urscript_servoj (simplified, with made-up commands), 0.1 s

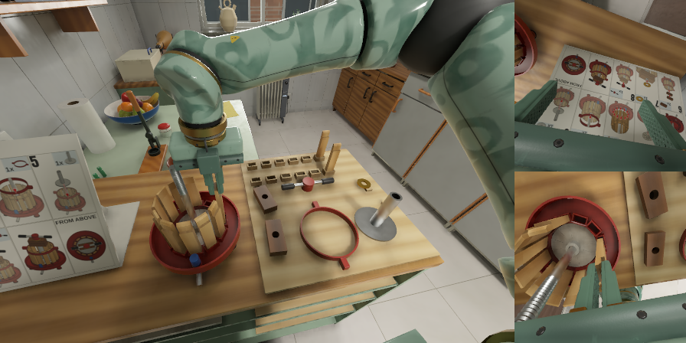R joints 127 14 -106 100 -91 91 56, 439 -10 1034, 0 2 -100, -7 -100 -2, 6. L joints 153 76 -109 121 158 -131 94, 382 356 1142, 17 0 -99, 0 100 0, 110. Torso joints 278. Base. Head -16 43. Camera 171 -22 1318, 70 -20 -69, -27 -96 0
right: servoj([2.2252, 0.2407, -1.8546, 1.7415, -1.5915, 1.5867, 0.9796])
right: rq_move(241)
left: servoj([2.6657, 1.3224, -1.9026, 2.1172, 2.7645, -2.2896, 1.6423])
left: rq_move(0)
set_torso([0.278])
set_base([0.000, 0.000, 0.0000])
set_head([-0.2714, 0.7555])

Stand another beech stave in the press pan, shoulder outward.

right: servoj([2.2178, 0.2395, -1.8588, 1.7388, -1.5963, 1.5809, 0.9805])
right: rq_move(255)
set_base([0.000, 0.000, 0.0001])
